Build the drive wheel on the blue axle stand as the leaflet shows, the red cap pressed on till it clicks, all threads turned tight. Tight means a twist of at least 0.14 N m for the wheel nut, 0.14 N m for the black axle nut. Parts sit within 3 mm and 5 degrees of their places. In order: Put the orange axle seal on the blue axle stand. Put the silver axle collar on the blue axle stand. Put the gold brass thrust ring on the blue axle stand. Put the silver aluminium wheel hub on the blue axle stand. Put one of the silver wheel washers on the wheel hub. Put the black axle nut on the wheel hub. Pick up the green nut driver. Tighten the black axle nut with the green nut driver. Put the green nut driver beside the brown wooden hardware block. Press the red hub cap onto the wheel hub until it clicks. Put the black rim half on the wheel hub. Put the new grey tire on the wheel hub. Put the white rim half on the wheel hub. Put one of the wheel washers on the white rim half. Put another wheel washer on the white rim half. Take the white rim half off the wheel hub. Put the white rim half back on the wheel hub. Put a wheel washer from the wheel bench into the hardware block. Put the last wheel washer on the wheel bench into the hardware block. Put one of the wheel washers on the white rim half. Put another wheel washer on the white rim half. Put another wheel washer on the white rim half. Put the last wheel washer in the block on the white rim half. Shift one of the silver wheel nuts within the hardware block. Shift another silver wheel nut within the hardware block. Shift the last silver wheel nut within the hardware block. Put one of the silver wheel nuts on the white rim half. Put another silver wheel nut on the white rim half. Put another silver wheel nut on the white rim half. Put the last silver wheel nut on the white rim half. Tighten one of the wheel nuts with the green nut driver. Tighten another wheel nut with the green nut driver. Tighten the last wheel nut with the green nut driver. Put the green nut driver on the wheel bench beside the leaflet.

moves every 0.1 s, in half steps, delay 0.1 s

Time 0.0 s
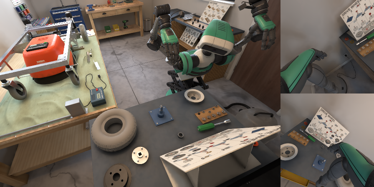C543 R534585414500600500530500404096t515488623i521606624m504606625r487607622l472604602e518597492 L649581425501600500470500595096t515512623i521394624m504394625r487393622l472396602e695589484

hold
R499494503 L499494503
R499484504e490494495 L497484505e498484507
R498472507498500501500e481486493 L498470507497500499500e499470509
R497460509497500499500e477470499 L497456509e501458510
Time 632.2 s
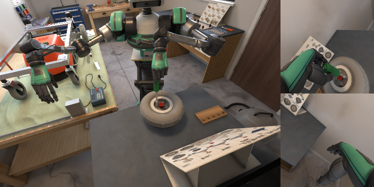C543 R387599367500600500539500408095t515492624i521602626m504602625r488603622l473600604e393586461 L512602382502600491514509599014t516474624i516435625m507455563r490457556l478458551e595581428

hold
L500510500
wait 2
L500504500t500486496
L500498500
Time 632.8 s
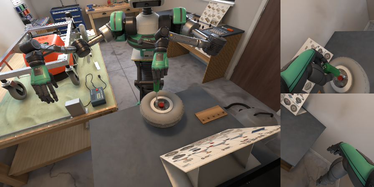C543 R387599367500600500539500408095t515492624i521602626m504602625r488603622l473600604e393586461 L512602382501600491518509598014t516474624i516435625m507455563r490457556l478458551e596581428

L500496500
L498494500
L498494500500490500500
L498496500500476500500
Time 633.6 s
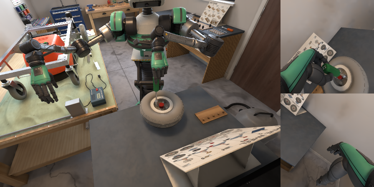C543 R387599367500600500539500408095t515492624i521602626m504602625r488603622l473600604e393586461 L512601382503600492498508600014t515474624i516435625m507455563r490457556l478458551e590580425

L500502500500484498500
L500504500
hold
L500506502500502500500
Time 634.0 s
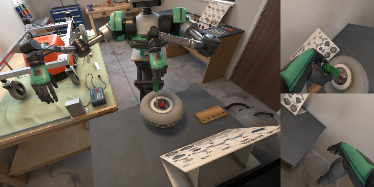C543 R387599367500600500539500408095t515492624i521602626m504602625r488603622l473600604e393586461 L511601382505600492485509599014t515474624i516435625m507455563r490457556l478458551e586579424

L500506502500508500500
L502506502500516500500t502486497i501513496
L504506500502520500500
L502506500502520500500
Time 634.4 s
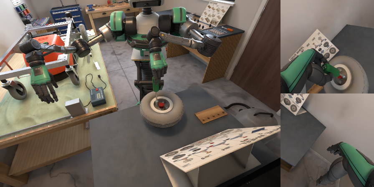C543 R387599367500600500539500408095t515492624i521602626m504602625r488603622l473600604e393586461 L511601382504600491491509599014t515474624i516435625m507455563r490457556l478458551e588580424

L502506502500520500500
L502506502500520500500
L504506500500520500500
L502508500500520500500
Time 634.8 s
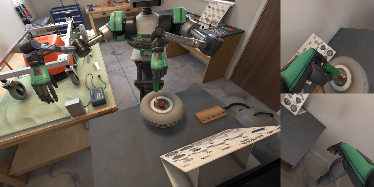C543 R387599367500600500539500408095t515492624i521602626m504602625r488603622l473600604e393586461 L512602382503600491504509600014t515474624i515435625m507455563r490457556l478458551e592580426

L502508500500518500500
L502510500502516500500
hold
L502510500
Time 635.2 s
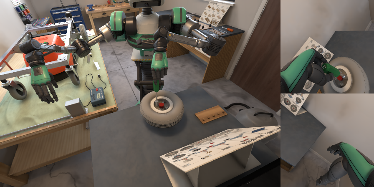C543 R387599367500600500539500408095t515492624i521602626m504602625r488603622l473600604e393586461 L512602382502600491517509598014t515474624i515435625m507455563r490457556l478458551e595581428

hold
hold
L500504500
L500498500
L500496500
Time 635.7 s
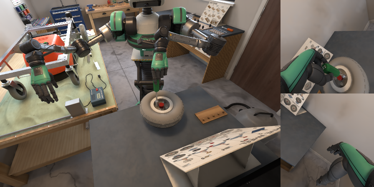C543 R387599367500600500539500408095t515492624i521602626m504602625r488603622l473600604e393586461 L512602383502600491518508598014t515474624i515435625m507455563r490457556l478458551e596581428

L500494500
L498494500500490500500
L496494500500476500500
L496498498500468500500e472490482
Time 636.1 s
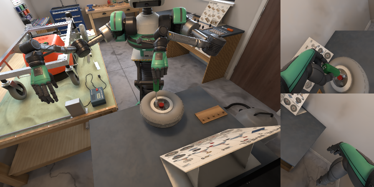C543 R387599367500600500539500408095t515492624i521602626m504602625r488603622l473600604e393586461 L512601382502600492513508599014t515474624i515435625m507455562r490457556l478458551e595580428

L496500498500466500500
L496500498500468500500t500486496i502514496
L496498500500474500500
L498500500500484498500
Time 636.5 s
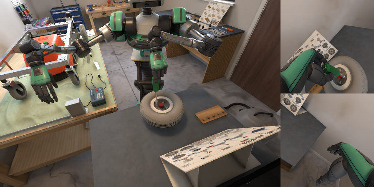C543 R387599366500600500539500408095t515492624i521602626m504602625r488603622l473600604e393586461 L511601382504600492490508599014t515474624i515435625m507455562r490457556l478458551e588579424

L500504502
L502506502
L500506500
L500506500500508500500
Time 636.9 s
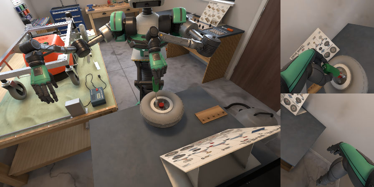C543 R387599367500600500539500408095t515492624i521602626m504602625r488603622l473600604e393586461 L511601382505600492485508599014t514474624i515435625m507455562r490457556l478458551e586579424

L500506502500516500500
L504506502500520500500
L504506502500520500500
L502506500500520500500
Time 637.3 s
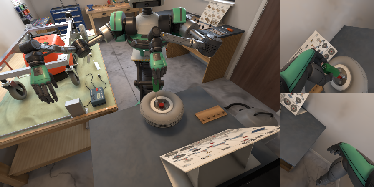C543 R387599367500600500539500408095t515492624i521602626m504602625r488603622l473600604e392586461 L511602382504600491496509600014t514474624i515435625m507455562r490457556l478458551e588580425

L502506500500520500500
L502506500502520500500
L504506502502520500500
L502508502500518500500
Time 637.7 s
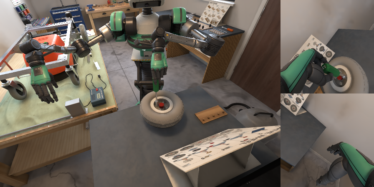C543 R387599367500600500539500408095t515492624i521602626m504602625r488603622l473600604e393586461 L511602382503600491509508599014t514474624i515435625m507455562r490457556l478458551e592580426

L502510500500516500500
L502510500
hold
hold
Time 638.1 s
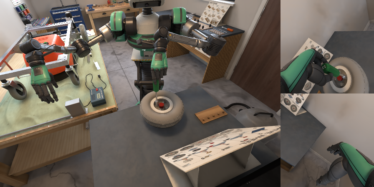C543 R387599367500600500539500408095t515492624i521602626m504602625r488603622l473600604e393586461 L512602382502600491518509598014t514474624i515435625m507455562r490457556l478458551e595581428

hold
L500502500502494500500
L500492500502486500500e488488492
L498484498500480500500
L498476498500478500500
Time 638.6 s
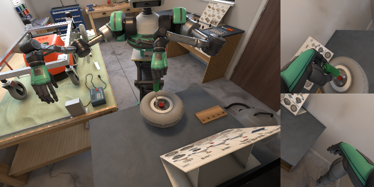C543 R387599367500600500539500408095t515492624i521602626m504602625r488603622l473600604e393586461 L512601382502600492511508599014t514474624i515435625m507455562r490457556l478458551e594580427

L502478498500482500500
L506482494500488500500
L514490490500494500500
L518494488
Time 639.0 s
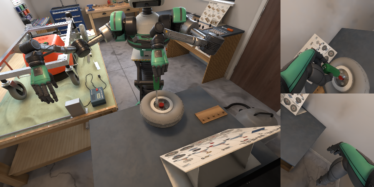C543 R387599367500600500539500408095t515492624i521602626m504602625r488603622l473600604e393586461 L512597381503600492500508600014t514474624i515435625m507455562r490457556l478458551e590578425

hold
L504498498
hold
hold
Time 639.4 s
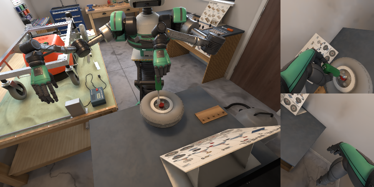C543 R387599366500600500539500408095t515492624i521602626m504602625r488603622l473600604e393586461 L514597380503600492500508600014t514474624i515435625m507455562r490457556l478458551e592577426

L492498504500494500500
L484500508500488500500
L480502510500488500500
L482506510500490500500
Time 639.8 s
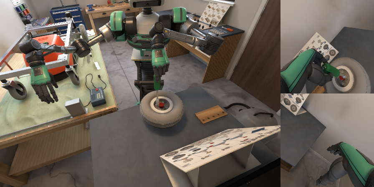C543 R387599367500600500539500408095t515492624i521602626m504602625r488603622l473600604e393586461 L512597381504600492495508600014t514474624i515435625m507455562r490457556l478458551e589577425

L488512506
L496518502
L500512500
hold
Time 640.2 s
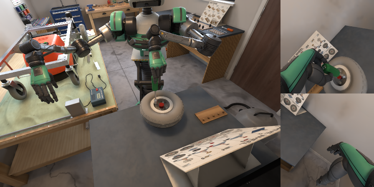C543 R387599367500600500539500408095t515492624i521602626m504602625r488603622l473600604e393586461 L510600382504600492491508599014t514474624i515435625m507455562r490457556l478458551e586578424

hold
hold
L500502500500484500500e492486494
L502506496500470500500e482472488
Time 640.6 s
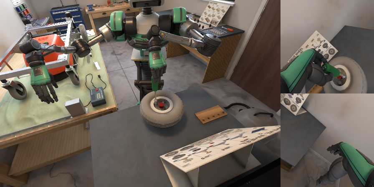C543 R387599367500600500539500408095t515492624i521602626m504602625r488603622l473600604e393586461 L510600382504600492491508599014t514474624i515435625m507455562r490457556l478458551e587579424

L500506496500476498500
L500504498500492498500e500482498
L502502502500506500500e512482504
L504500504500514500500e522484508
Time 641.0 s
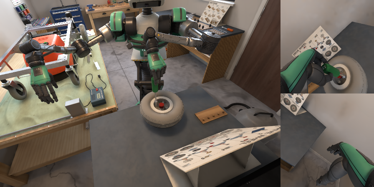C543 R387599366500600500539500408095t515492624i521602626m504602625r488603622l473600604e393586461 L510601381506600493478508597014t514474624i515435625m507455562r490457556l478458551e584575422

L502500504500520500500
L500498502500520500500
L500500502500520500500
L502500504500520502500
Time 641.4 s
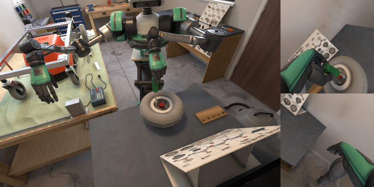C543 R387599367500600500539500408095t515492624i521602626m504602625r488603622l473600604e393586461 L510602382505600492491508599014t514474624i515435625m507455562r490457556l478458551e588573424

L502500504500520502500
L504500502500518500500
L502502502500516500500
L502504502500514500500
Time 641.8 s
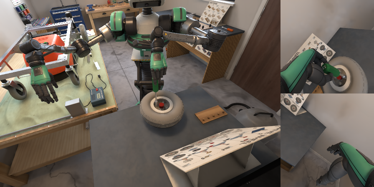C543 R387599367500600500539500408095t515492624i521602626m504602625r488603622l473600604e393586461 L511602382503600492505508600014t514474624i515435625m507455562r490457556l478458551e592574426

L500504502500510500500
hold
hold
hold
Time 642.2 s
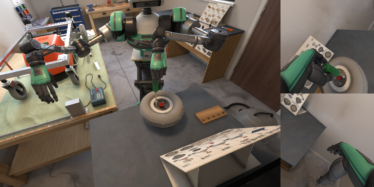C543 R387599367500600500539500408095t515492624i521602626m504602625r488603622l473600604e393586461 L511602382502600491510508599014t514474624i515435625m507455562r490457556l478458551e594574427

L502500496500492500500
L504498494500482500500e486490492
L500498494500474500500
L494498496500470500500
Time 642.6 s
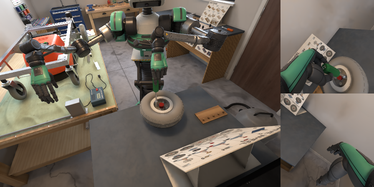C543 R387599367500600500539500408095t515492624i521602626m504602625r488603622l473600604e393586461 L511602382503600492502508600014t514474624i515435625m507455562r490457556l478458551e593573426

L492500498500466500500
L494500500500466500500
L498498502500470500500e468482486
L500498502500478500500e482472492
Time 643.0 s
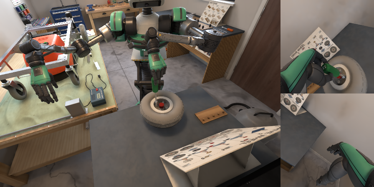C543 R387599366500600500539500408095t515492624i521602626m504602625r488603622l473600604e393586461 L510602381505600493479508597014t514474624i515435625m507455562r490457556l478458551e586573423

L504498502500500500500
L506496502500520500500
L508498502500534500500
L504498500500538500500
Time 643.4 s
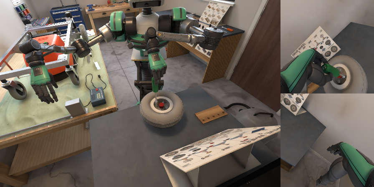C543 R387599367500600500539500408095t515492624i521602626m504602625r488603622l473600604e392586461 L511602381505600493482508598014t514474624i515435625m507455562r490457556l478458551e586569423

L502498500500538500500e536498518
L498498502498534500500
L496498504498510500500
L494498504500484500500
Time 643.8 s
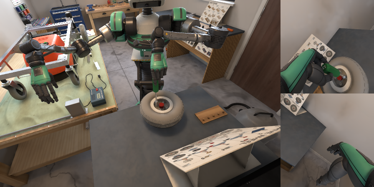C543 R387599367500600500539500408095t515492624i521602626m504602625r488603622l473600604e393586461 L511602382503600491507509599014t514474624i515435625m507455562r490457556l478458551e594570426

L496498502500468500500
L498498500500466500500
L502500498500468500500
L504500496500474500500
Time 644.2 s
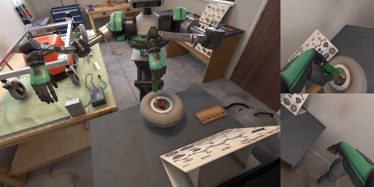C543 R387599366500600500539500408095t515492624i521602626m504602625r488603622l473600604e393586461 L510602382504600492486509599014t514474624i515435625m507455562r490457556l478458551e589570424

L502500498500496500500
L500500500500520500500
L502502504500532500500
L502504504500532500500e532498516
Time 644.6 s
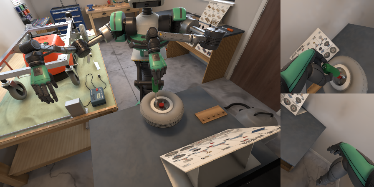C543 R387599367500600500539500408095t515492624i521602626m504602625r488603622l473600604e393586461 L510602381504600492488508599014t514474624i515435625m507455562r490457556l478458551e588570424

L502500504500520500500
L502498502500508500500
hold
hold
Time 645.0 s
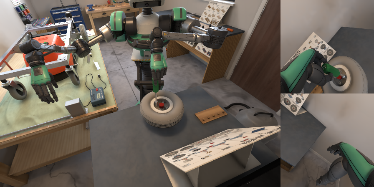C543 R387599367500600500539500408095t515492624i521602626m504602625r488603622l473600604e393586461 L511602382504600492500508600014t514474624i515435625m507455562r490457556l478458551e592570426

L500502500t502490498i502511497
L500504500t501497499i501504499
L500504500t500501500i500499500
L500502500t499501500
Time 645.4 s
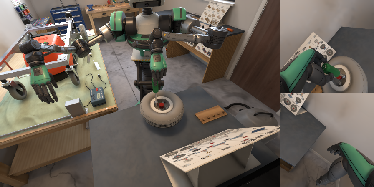C543 R387599367500600500539500408095t515492624i521602626m504602625r488603622l473600604e392586461 L511603382503600492500508600016t515475624i515434625m507455562r490457556l478458551e593570426

L500504500t500501500i500498500
Lt500502500i500498500
L504490500502500502500t500505500i500493500m500501502r500501501l500501501
L508474496506500502500t500506500i500492500m500501505r500501502l500500503
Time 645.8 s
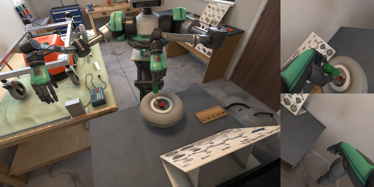C543 R387599367500600500539500408095t515492624i521602626m504602625r488603622l473600604e393586461 L511604382503600492500508600019t515477624i515431625m507455563r490457556l478458551e593570426

L510462494508500504500m499501506r500500505l500501503
L510460494508500504500m499500506r500501504l501502506
L510464494508500504500m500500506r500502507
L508472496508500504500m500501505r500501505l500500503
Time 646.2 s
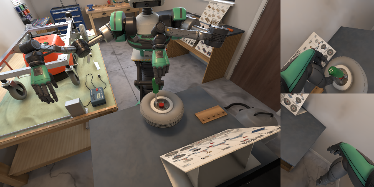C543 R387599367500600500539500408095t515492624i521602626m504602625r488603622l473600604e393586461 L513596381501600497499503600027t514482624i515424625m506456570r490459561l478460556e593568426

L506482498r500500504l500500502
Lr500500502
L500498500
Ll501500501
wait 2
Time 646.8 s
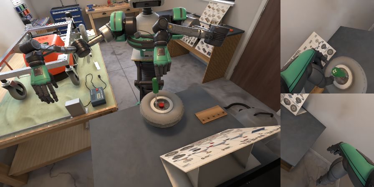C543 R387599367500600500539500408095t515492624i521602626m504602625r488603622l473600604e393586461 L513593380500600500499500600027t514482624i515424625m506457574r490460566l479461560e593567426

Lt501501500i500498500m500500501
Lt500507502i501491502m499499512
Lt500518501i504482501m499490532
Lt500524499i507476499m499462546
Lt501522497i504484498m501441536
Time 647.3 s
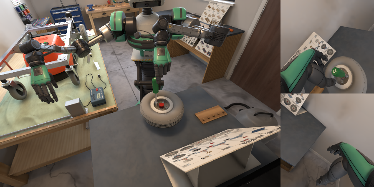C543 R387599367500600500539500408095t515492624i521602626m504602625r488603622l473600604e393586461 L513593380500600500499500600049t515495626i518409627m505453598r490460566l479461560e593567426

Li505489498m501456518
Lt500506499m501475502
Lm501489499
hold
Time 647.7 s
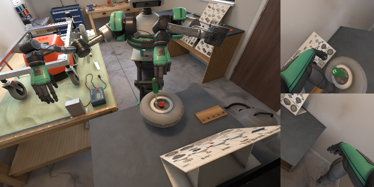C543 R387599367500600500539500408095t515492624i521602626m504602625r488603622l473600604e392586461 L513593380500600500499500600096t515513623i524394624m506399626r490460566l479461560e593567426

Lm500496500
L500500500500488500500t500496501i500507501m500505500
L500500500500448500500t500491501i500513501m500512500e462478482
L498500500502412500500t500488501i500514501m500512500e436436477
